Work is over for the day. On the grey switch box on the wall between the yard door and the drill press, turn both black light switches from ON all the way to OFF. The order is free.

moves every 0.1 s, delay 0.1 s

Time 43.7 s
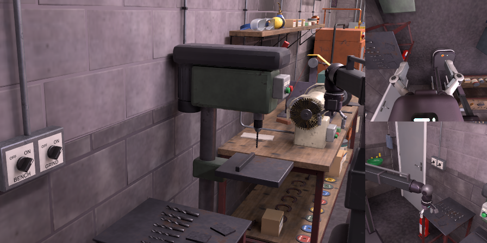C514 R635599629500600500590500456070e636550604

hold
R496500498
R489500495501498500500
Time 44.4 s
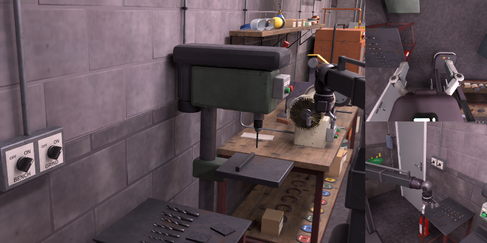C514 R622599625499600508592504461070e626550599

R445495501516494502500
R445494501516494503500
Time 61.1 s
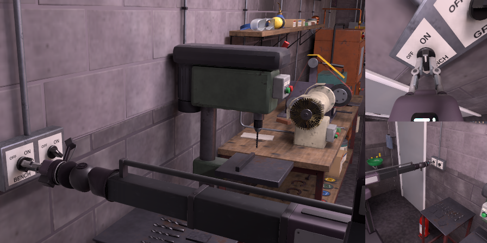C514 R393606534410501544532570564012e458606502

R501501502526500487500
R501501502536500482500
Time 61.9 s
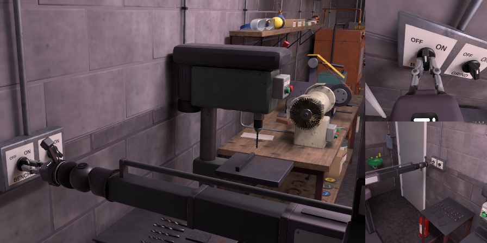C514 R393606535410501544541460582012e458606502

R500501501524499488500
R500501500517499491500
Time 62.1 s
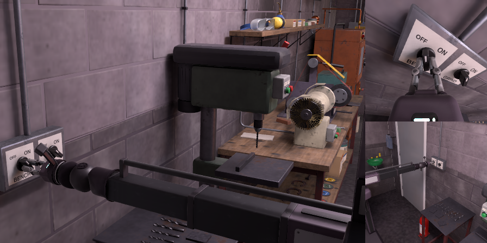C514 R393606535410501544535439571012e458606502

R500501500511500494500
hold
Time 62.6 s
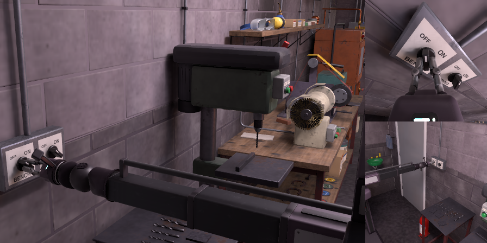C514 R393606535410501545531429563012e458606502

hold
hold
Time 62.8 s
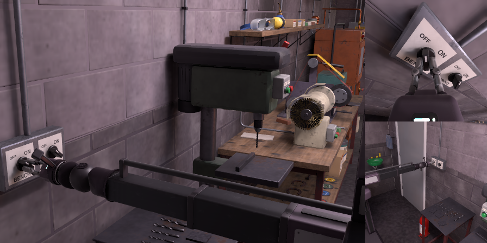C514 R393606535411500545531429563012e458606502

R499501500501500500510
R499501500501500500509
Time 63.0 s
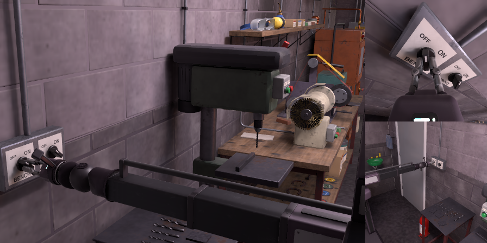C514 R393606535411500545531429563012e458606502

R500500501
R501499501500500500500
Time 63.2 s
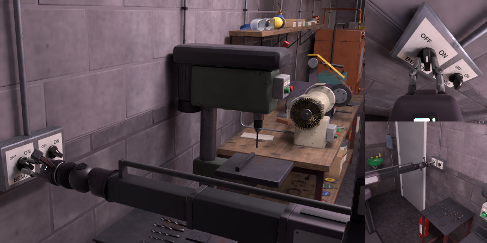C514 R393606535411501545531429563021e458606502

R501500500500500500540
R504500498501499499540
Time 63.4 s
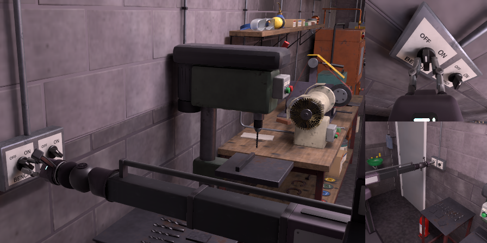C514 R393606535411501545531429563021e458606502

R510500495501499499540
R521499491501500500539
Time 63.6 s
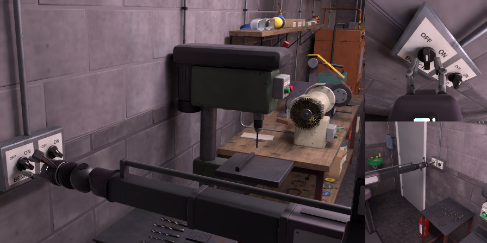C514 R394606534410501544530428563037e459606502

R530499485
R537500481500500500500
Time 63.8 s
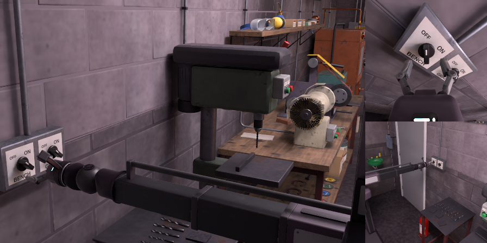C514 R399606532410501544530428562062e463606500

R540500480
R539500481
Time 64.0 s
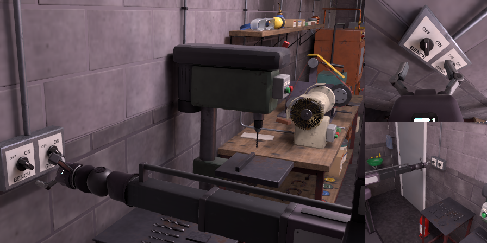C514 R408606527410501544530428562070e471606496

R538500482
R531500485
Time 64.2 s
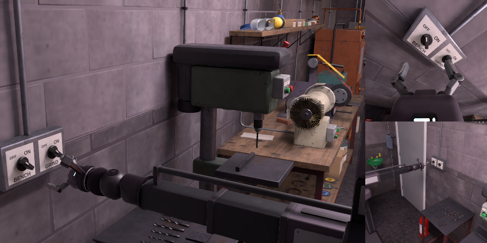C514 R417606523410501544530428563070e480606492

R520500490
R510500495
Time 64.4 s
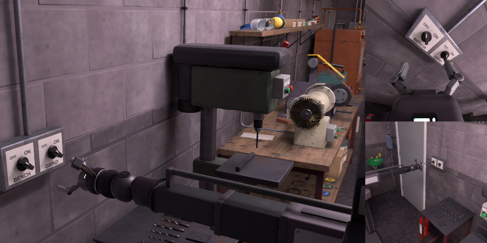C514 R423606520410501544530428563070e487606488

hold
hold
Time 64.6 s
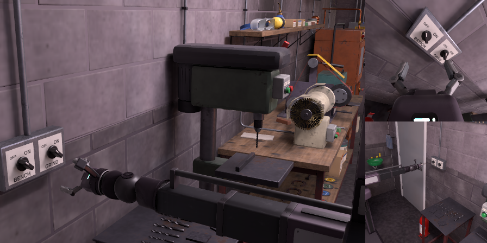C514 R425606519410501544530428563070e490606487

hold
hold
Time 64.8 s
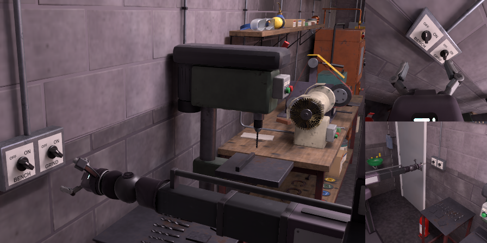C514 R424606519410501544530428563070e490606487

hold
hold
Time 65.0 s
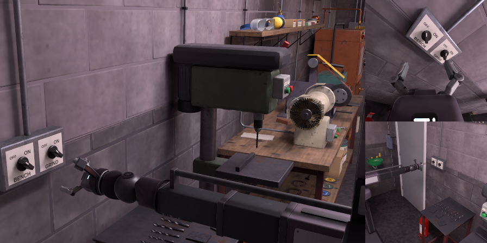C514 R424606519410501544530428563070e490606487

hold
hold
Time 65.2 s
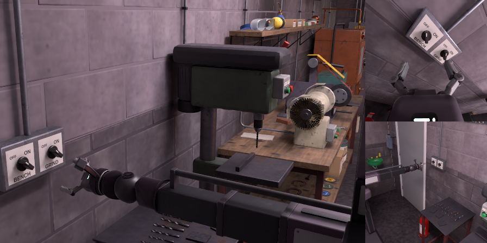C514 R424606519410501544530428563070e490606487

hold
hold
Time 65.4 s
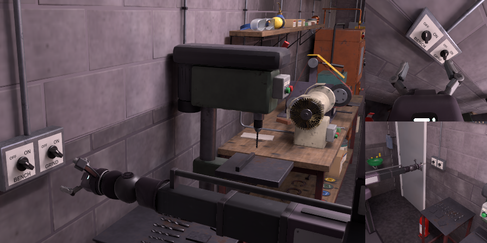C514 R424606519410501544530428563070e490606487

done
